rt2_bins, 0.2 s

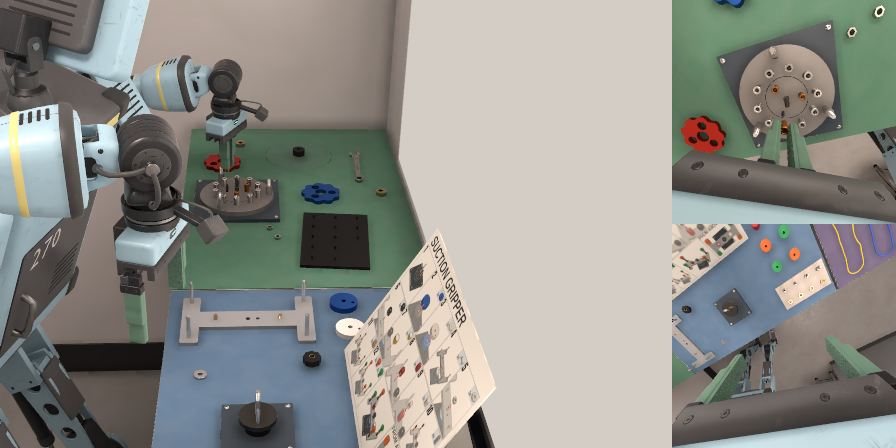R 435 -345 390, 0 0 -100, 0 -100 0, 110. L 188 618 101, 0 1 -100, -18 -98 -1, 10. Base. Camera 833 -1208 1047, -18 85 -50, 97 23 4

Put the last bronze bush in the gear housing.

0 128 128 128 128 128 128 0 125 129 112 127 129 126 254 128 128 128
